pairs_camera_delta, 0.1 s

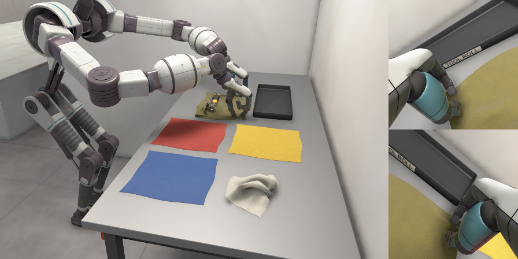R 195 -71 1401, -1 89 45, 100 4 -6, 7, tips 22 39 151, 24 78 153, 9 54 89. L 219 -183 1631, -1 90 43, -100 -5 8, 1, tips 23 -43 150, 24 -75 152, 8 -54 90. Base. Camera 1435, 0 -90 -44

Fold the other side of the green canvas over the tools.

R: position x=+0 y=+3 z=+1 rotation rx=+0.0 ry=-0.2 rz=+0.4 grip=-7 thumb thumb_x=+0 thumb_y=+8 thumb_z=-2 index index_x=+1 index_y=-8 index_z=-2 middle middle_x=+0 middle_y=+0 middle_z=-4 | L: position x=+0 y=+3 z=+1 rotation rx=+0.1 ry=-0.2 rz=+0.4 grip=-1 thumb thumb_x=+1 thumb_y=-14 thumb_z=-4 index index_x=+2 index_y=+13 index_z=-4 middle middle_x=+0 middle_y=+0 middle_z=-4
